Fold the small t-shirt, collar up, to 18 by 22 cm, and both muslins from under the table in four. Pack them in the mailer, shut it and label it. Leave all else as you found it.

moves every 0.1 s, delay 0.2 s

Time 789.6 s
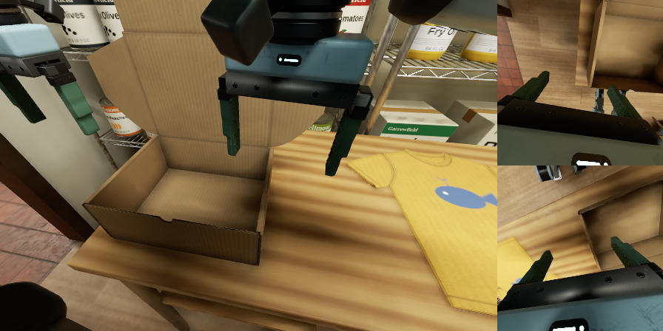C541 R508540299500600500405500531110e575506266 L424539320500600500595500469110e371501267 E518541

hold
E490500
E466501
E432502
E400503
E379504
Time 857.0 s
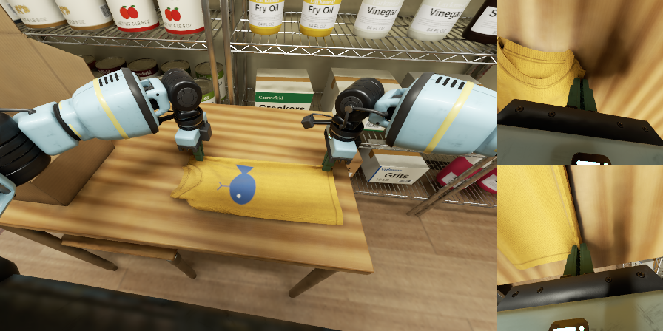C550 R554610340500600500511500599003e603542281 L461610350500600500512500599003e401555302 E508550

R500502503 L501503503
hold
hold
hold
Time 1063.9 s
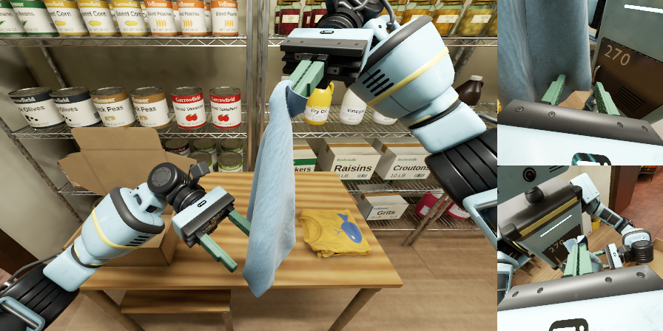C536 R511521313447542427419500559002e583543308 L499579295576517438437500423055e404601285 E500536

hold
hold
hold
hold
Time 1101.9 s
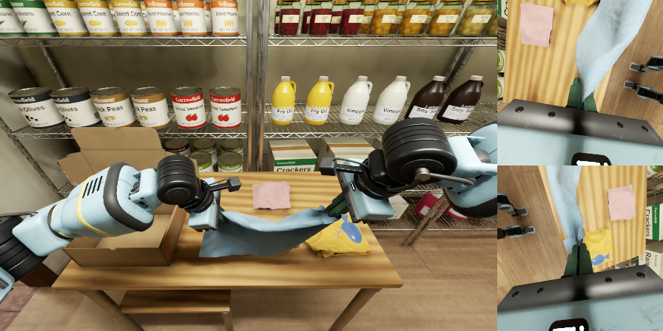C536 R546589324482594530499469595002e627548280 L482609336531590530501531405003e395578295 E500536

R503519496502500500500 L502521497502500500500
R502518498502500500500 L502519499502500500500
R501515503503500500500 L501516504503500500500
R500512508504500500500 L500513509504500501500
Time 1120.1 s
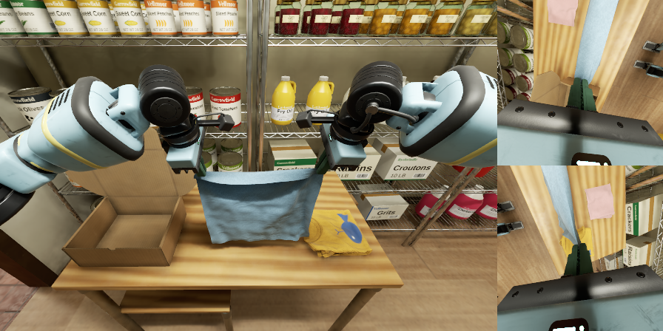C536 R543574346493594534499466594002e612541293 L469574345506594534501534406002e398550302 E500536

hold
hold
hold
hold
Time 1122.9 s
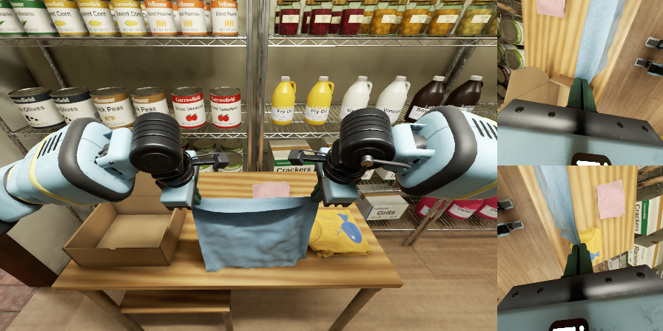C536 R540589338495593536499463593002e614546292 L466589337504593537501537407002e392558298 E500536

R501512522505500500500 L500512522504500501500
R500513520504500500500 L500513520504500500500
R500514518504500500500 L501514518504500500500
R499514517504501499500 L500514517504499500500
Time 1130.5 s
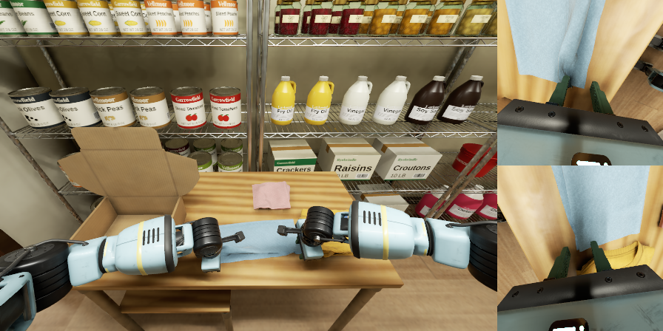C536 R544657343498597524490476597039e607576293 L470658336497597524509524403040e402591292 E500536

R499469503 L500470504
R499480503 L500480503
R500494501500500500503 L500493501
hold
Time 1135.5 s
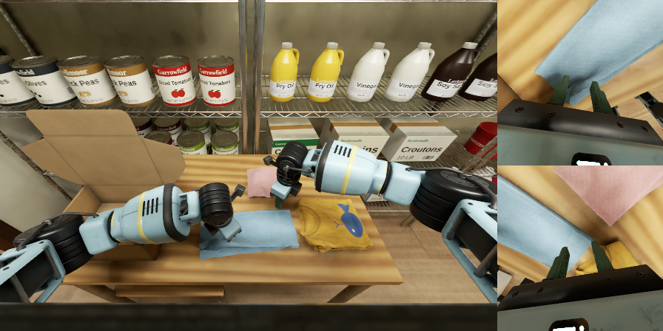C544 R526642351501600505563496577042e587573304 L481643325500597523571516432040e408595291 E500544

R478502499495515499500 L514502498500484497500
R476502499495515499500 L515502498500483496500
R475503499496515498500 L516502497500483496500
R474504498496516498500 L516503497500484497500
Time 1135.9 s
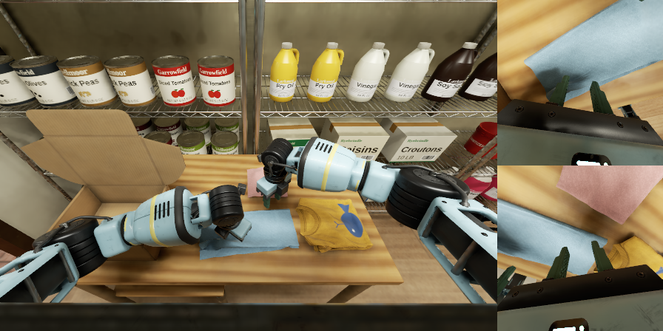C544 R516642350502600497579500561042e576574307 L487643324499598522587512451040e414598291 E500544

R474505497495516499500 L516504497500484497500
R475506497495515499500 L516505497500483496500
R477507497495515498500 L515505497500483496500
R479507497496515498500 L513506498500483497500
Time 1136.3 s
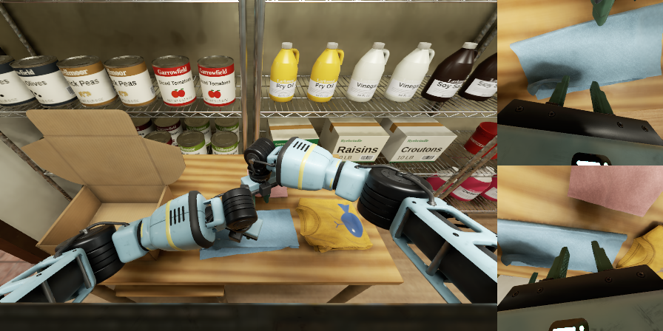C544 R506644349503599490591501541042e563576307 L494645323499598522596507474040e422603289 E500544

R482508498496515498500 L510507498500484497500
R486510498496515499500 L508508499500484496500
R491513498496513499500 L505511500500486497500e506506494
R496516499497510499500 L503515500500489498500e504506495
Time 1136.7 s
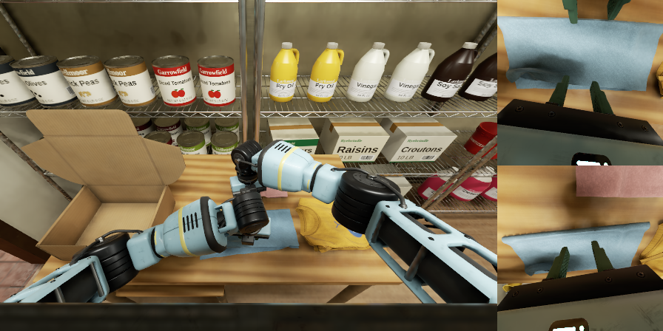C544 R498648348503598482598500519042e551578306 L498648323498598521600502499040e427607287 E500544

R498519500498506499500 L501519500500494499500e501506494
R500521500500502500500 L500520499500498499500
R500512500 L500512500
hold
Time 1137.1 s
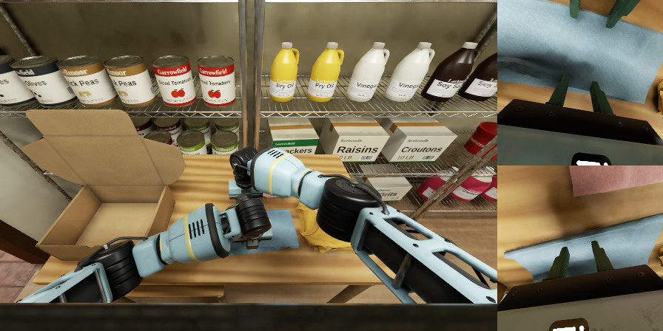C544 R496655348502598479600500509042e544580304 L499655322498598521600500510040e429609284 E500544

hold
L500500500
hold
R500502500 L500502500
R500503500 L500503500
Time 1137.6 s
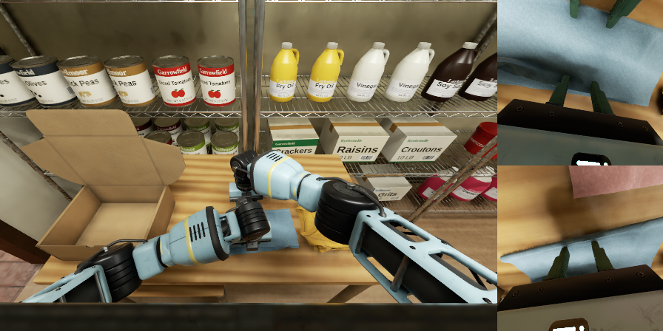C544 R497657348502598480600500509042e544581303 L499657323498598521600500509040e428610284 E500544

R500504500 L500504500
R500504501 L500504500
R499504500500500500497 L500504500
R499503500 L500504500
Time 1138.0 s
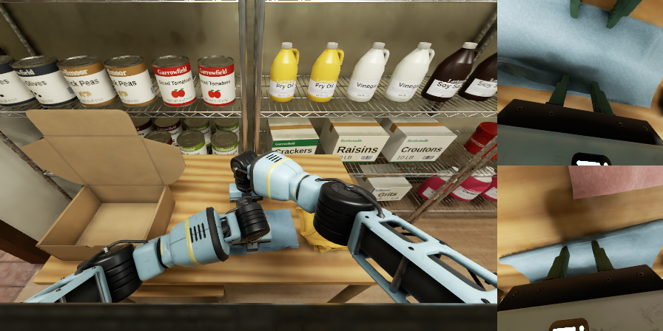C544 R497658348502598479600500509042e543581303 L499658323498598521600500510040e428610283 E500544

R500503500500500500503 L500504500
R501504500 L500504499
R500504500 L500504499
R500504501 L500504500
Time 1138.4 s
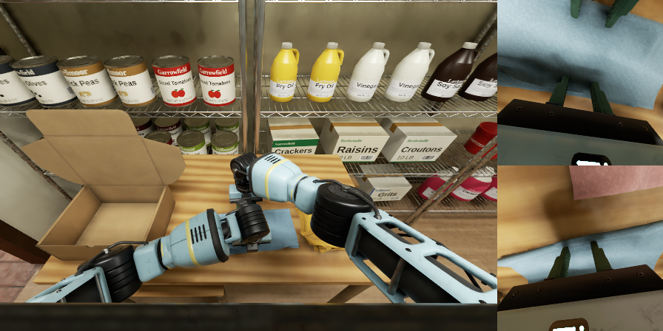C544 R497660348502598479600500509042e542582302 L499660323498598521600500510040e429611283 E500544

R500504500
R500504500
R500504500500500500497
R500504500500500500490
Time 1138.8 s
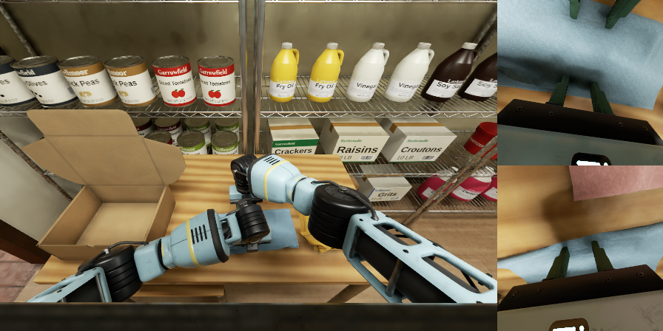C544 R497661348502598480600500509042e540582302 L499660323498598521600500510040e429611283 E500544

R500504500500500500505
R501504500499500500509
hold
R501504500500500500497
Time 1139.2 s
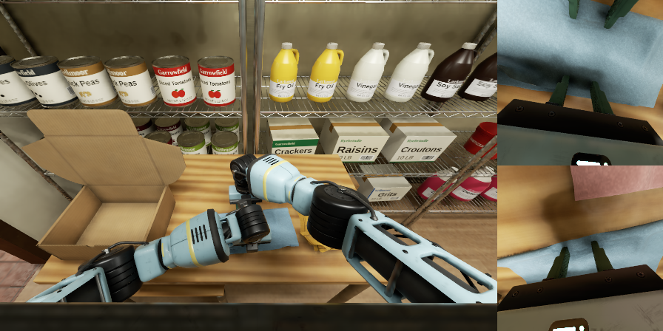C544 R496661348502598479600500509043e540582302 L499660323498598521600500510040e429611283 E500544

hold
hold
R501504500500500500494 L500504500500500500494
hold
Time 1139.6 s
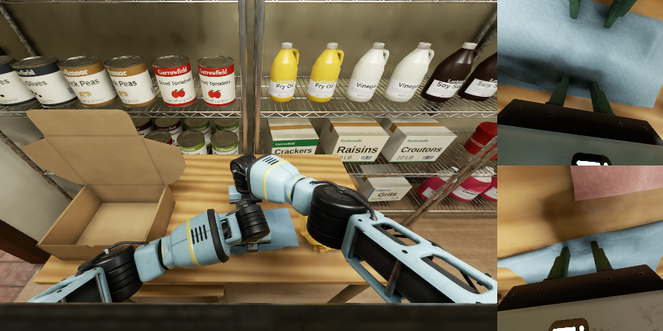C544 R496661348502598480600500510040e540582302 L499660323498598521600500510040e429611283 E500544

R501503500 L500503500
hold
R501503500499500500492 L500503500499500500492
hold
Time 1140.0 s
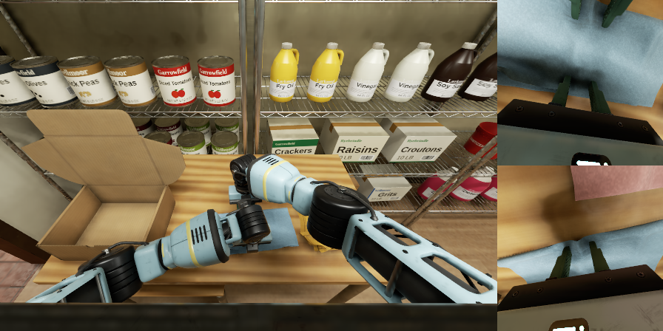C544 R496661348502598480600500510035e540582302 L499660323498598521600500510035e429611283 E500544

R501503500500500500492 L500503500500500500493
hold
R502503500500500500492 L499504500500500500492
hold
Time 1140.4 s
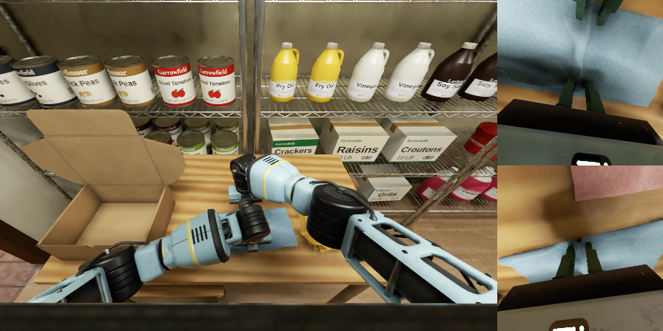C544 R496661348502598480600500510020e540582302 L499660323498598521600500510021e429611283 E500544

R502503500500501500494 L498504500499500500494
hold
R501504500499500500495
R501504500499500500495 L499504500500500501500
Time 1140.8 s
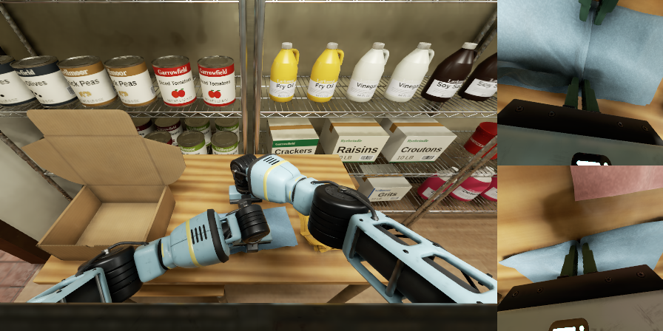C544 R496661348502598480600500509010e541582302 L499660323499598521600499509008e429611283 E500544

R501504500500500500495
R501504500500500500495
hold
hold
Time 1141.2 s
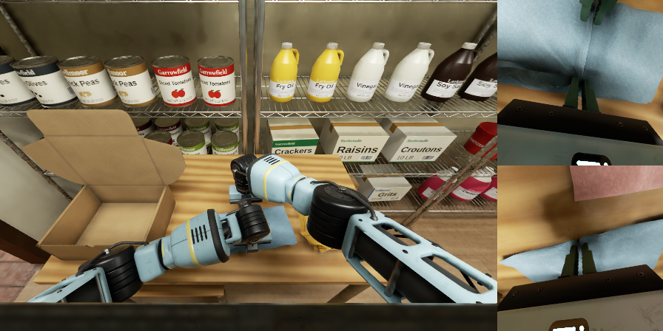C544 R496661348501598479600500509008e540582302 L499660323498598521600500510008e429611283 E500544

hold
R501503500
hold
hold
hold
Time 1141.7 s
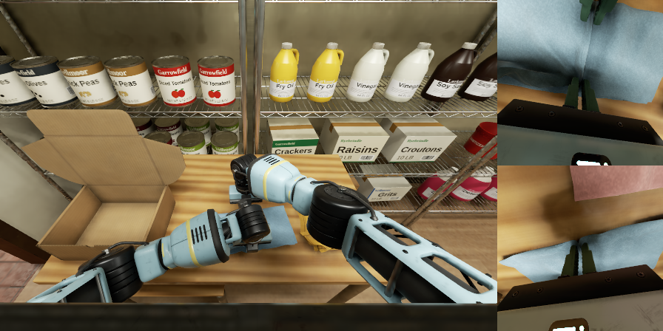C544 R496661348502598479600500509008e540582302 L499660323498598521600500509008e429611283 E500544

R501504500
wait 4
R501503500
hold
R501504500
hold
hold
hold
R501503500
L499505500
R501504500
L499504500
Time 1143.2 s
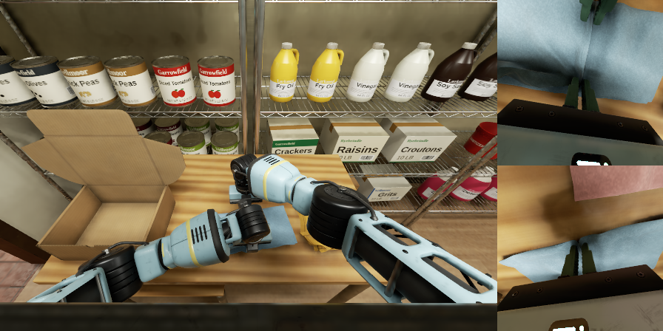C544 R496661348502598479600500509008e540582302 L499660323498598521600500509008e429611283 E500544

hold
hold
hold
hold
R501503500
hold
hold
R501504500
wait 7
R501503500
hold
R501504500
hold
hold
hold
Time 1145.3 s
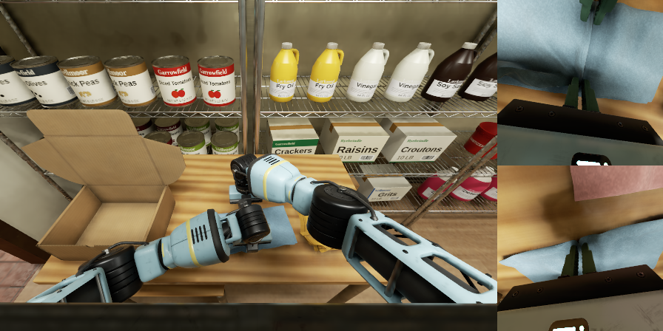C544 R496661348502598479600500509008e540582302 L499660323498598521600500509008e429611283 E500544

hold
L499505500
hold
R501503500 L499504500
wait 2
R501502500 L499503500
L499502500
R501501500
R501501500 L500501500500500500495
R500502500 L500500500
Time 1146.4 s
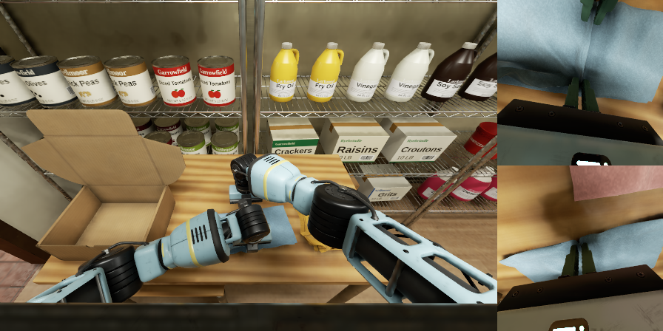C544 R496660348502598479600500509007e541582302 L499660323498598521600500510008e429611283 E500544

R500503500
L500500500
R501501500
hold
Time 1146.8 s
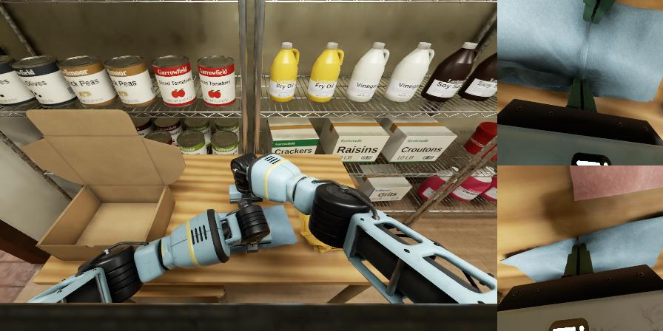C544 R496660348502598479600500509002e541582302 L499660322498598521600500509002e429611283 E500544

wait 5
R500502499
hold
hold
R500496500 L499496500
R500490499 L499490500
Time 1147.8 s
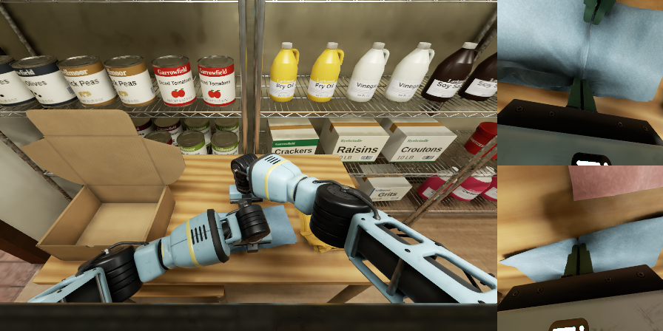C544 R497660348502598479600500509002e542582302 L499660323498598521600500510002e429611283 E500544

R500483500 L499483500
R500478500500500499500 L500479500
R500475500 L499476501499501500500
R501475500500502500500 L499475501499502500500
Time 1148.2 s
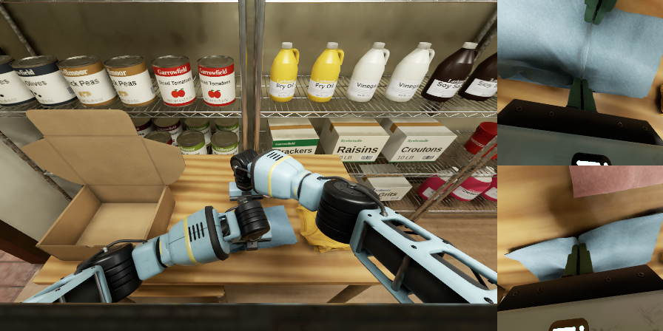C544 R497653348502598479600500509002e546579304 L499653322498598521600500509002e428609284 E500544

R501474501500504500500 L499475502500503501500
R502474502499504500500 L499474503500504501500
R502474504499504500500 L499474503500504500500
R503475504500504500500 L498474504500504500500e497487512
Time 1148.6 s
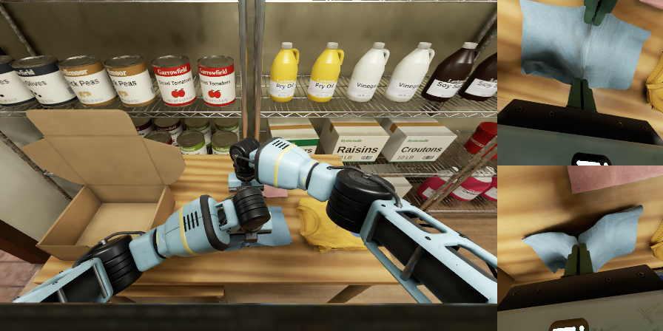C544 R497642348501598479600500505002e551575307 L498642323498598521600501505002e428606288 E500544

R502476504500504500500 L498476504500505500500e495482515
R503479504500505500500 L498479504499505500500e493479516
R503481505500506501500 L497482504499506501500e492478516
R503485504500508502500 L497485505500508502500e492476516
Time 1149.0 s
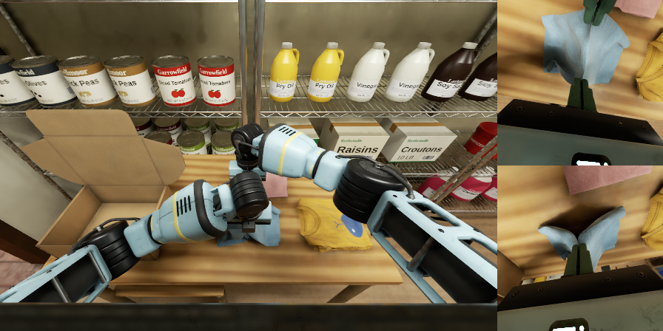C544 R498632350500598480600500498002e554570309 L497631325500598521600500498002e426599294 E500544

R503486504500509502500 L497486505501510502500e492475515
R504485504501510503500 L496486506501510503500e492475514
R504486504501511503500 L496487506500511503500e494479511
R505488504500511503500 L496488506500511503500e494479510
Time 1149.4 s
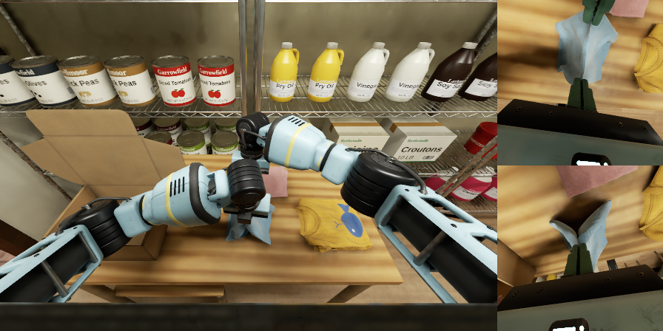C544 R499625352494598481599503486002e559568310 L496625327500598522599504485002e423588300 E500544

R505488504500511503500 L495487507501511503500e493477509
R506489504501511503500 L495488507501510503500e494481507
R506490504501511503500 L495490507501510503500e495487505
R507492504500511503500 L495492508501511503500e495490503
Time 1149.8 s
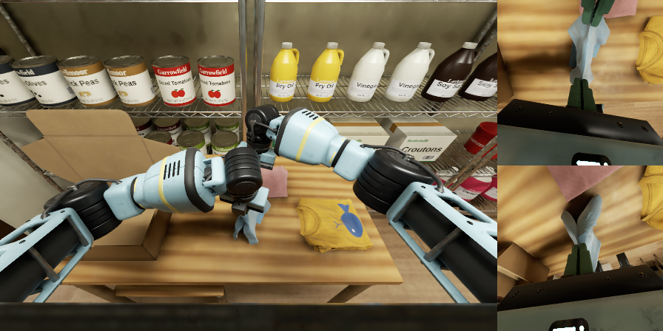C544 R502620354487598483595508469002e565567310 L494619330499597523595508469002e421580304 E500544

R506493504500511503500 L496493508501511502500
R505494504501511503500 L496494508501511502500
R505498503501511502500 L496498508501511503500
R504499503501510502500 L496498508501510503500
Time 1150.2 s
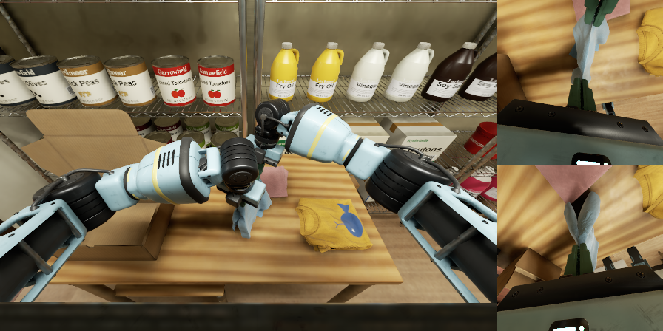C544 R504616356480597487588512454002e571567310 L492616333499597524588512454002e418576305 E500544

R502499503501506502500 L498499505501506502500
hold
hold
hold
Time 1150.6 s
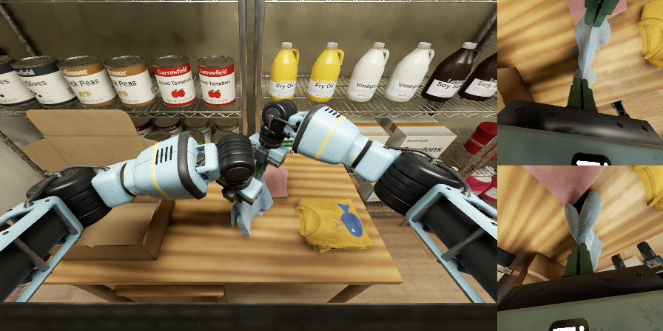C544 R505616357477597490583515446002e573568309 L491616336499597526583515446002e418574305 E500544

hold
L500500500
R500499500
hold
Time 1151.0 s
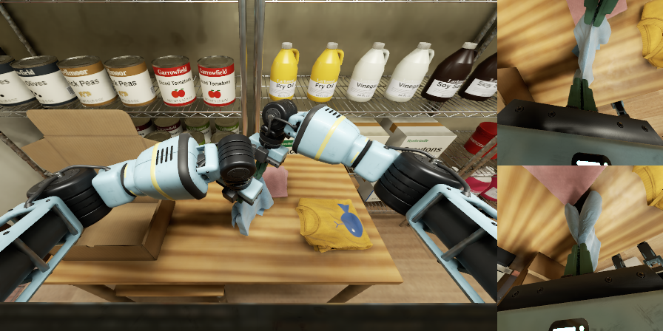C544 R505616357477597490583514446002e573568309 L491616336499597526583515446002e418574305 E500544

hold
hold
R501500501500501500500 L500500501500501500500
R502500502501505501500 L498500504501505501500
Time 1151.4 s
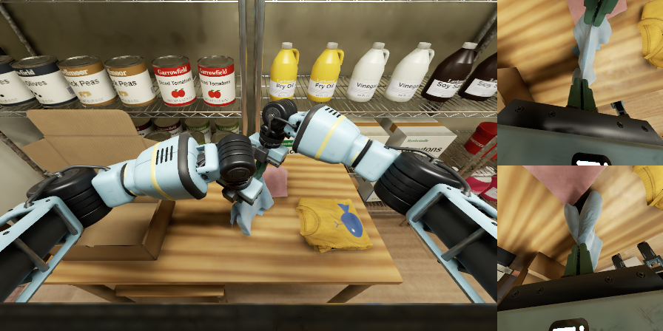C544 R505616357477597490583514446002e573568309 L491616336499597526583515446002e418574305 E500544

R504500503503508502500 L497500507502509502500
R505501504503510503500 L497500509503510503500
R504500504503511503500 L498500510503510503500
R504500504503511502500 L497500511503511503500
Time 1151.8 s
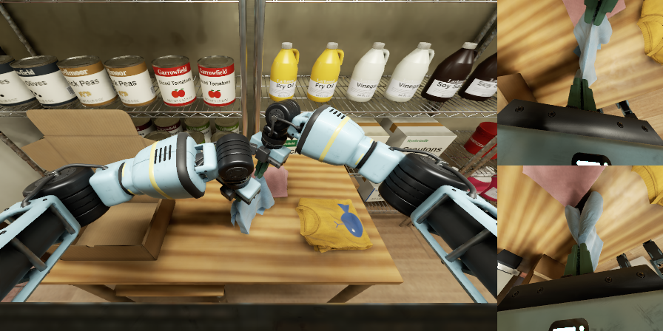C544 R507616358474596496577518439002e577569308 L490616338499596528577519438002e417573305 E500544

R504500503503510502500 L497499511503511502500
R504500503502510503500 L497500511503511502500
R504500504503511503500 L497500511503510503500
R504500504503511503500 L498500511503510503500
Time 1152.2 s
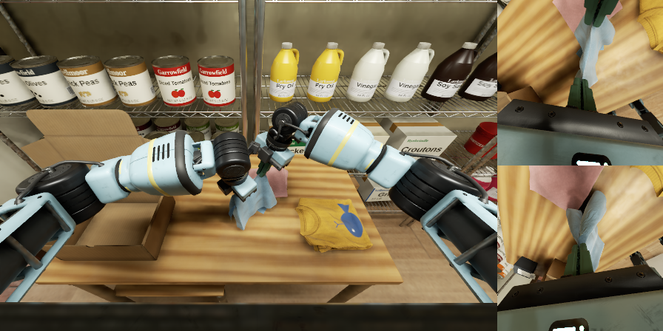C544 R508616359470595504566524428002e582571307 L489616343501595532565524428002e415571306 E500544

R504500503503510503500 L498500511503511502500
R503500504503510503500 L498500511503511502500
R502500504503511502500 L498500511503510503500
R502500504503511502500 L498500512503510503500
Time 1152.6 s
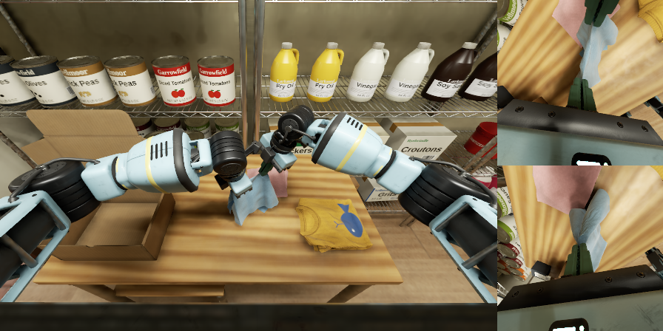C544 R510616361467594513552530420002e587572305 L488616348502593536552530420002e413570306 E500544

R502501503503511502500 L498500512504511502500
R502501504503510502500 L498500512504511502500
R501501504504510502500 L498501512504511501500
R502501505504510501500 L499501512504510501500
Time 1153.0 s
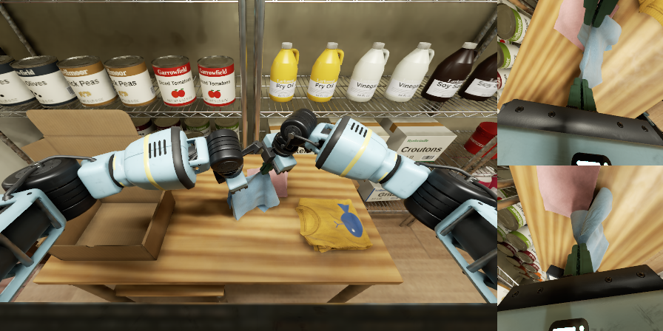C544 R511616363467592523538535414002e589574303 L487616353505591540537536414002e412568306 E500544

R501501504504510501500 L500501512504510501500
R501501504504511501500 L500501513504510501500
R502502504504511501500 L499501513504511501500
R502502504504511501500 L499502513505511500500e494496499
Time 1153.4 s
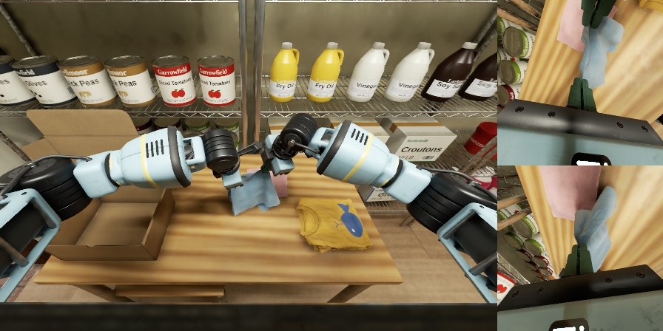C544 R511616365470589533524541412002e590575302 L487616358510589544524541412002e410568305 E500544

R501502504504510501500 L499502513505510500500e495496500
R501502504504510501500 L500502513504510501500e497499500
R501503503504510501500 L500503512504510501500
R501501502504508500500 L500502510503508501500
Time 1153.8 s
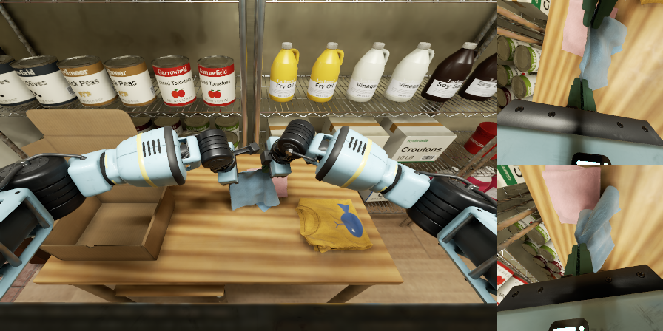C544 R512617366475587543509546412002e590577302 L487617363516586548509547412002e408567305 E500544

R501501502503506500500 L499501507502506501500
L500500504
R500501500500501500500 L500500502501501500500
R500500500
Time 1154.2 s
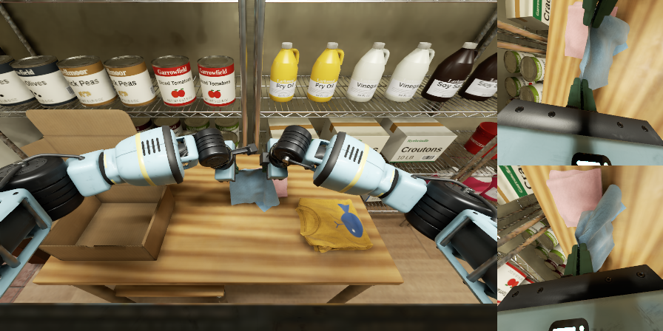C544 R512618367479585549501550413002e590579301 L486618367520585549501550413002e408567304 E500544

hold
hold
hold
R500500500
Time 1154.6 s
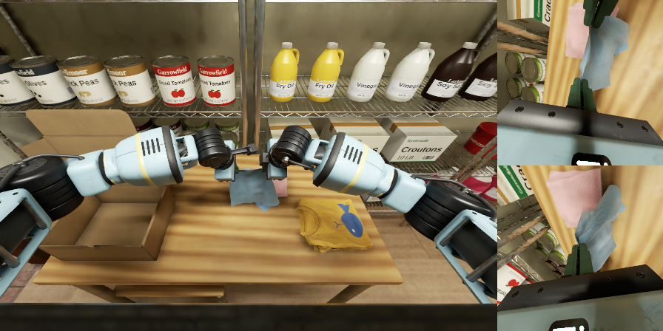C544 R512618367479585548501550413002e590579301 L486618367520584550500551414002e408567304 E500544

hold
hold
hold
hold
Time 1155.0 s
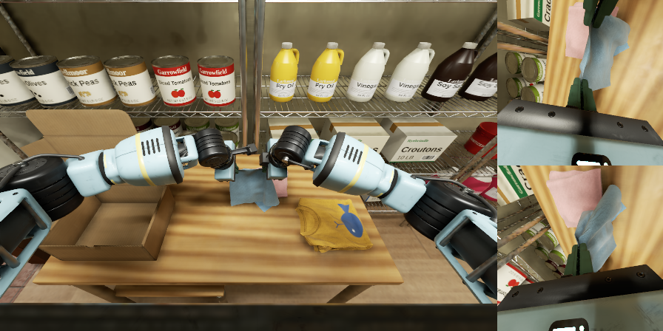C544 R512618367479585548501550413002e590579301 L486618367520585550501551414002e408567304 E500544

hold
hold
R500496499500500498500 L501499498499500497500
R501491498499500495500 L501497497499500495500
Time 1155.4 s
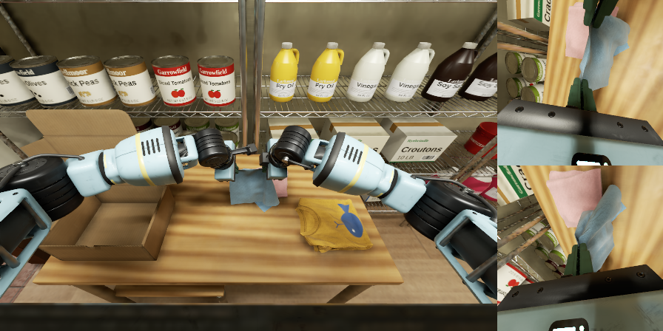C544 R512618367479585548501550413002e590579301 L486618367520585550501551414002e408567304 E500544

R501485496498500492500 L502495496498501492500
R501483495498501490500 L503494495498501490500
R501482494498501489500 L503495495498500489500
R501483494498500489500 L504496494498500489500
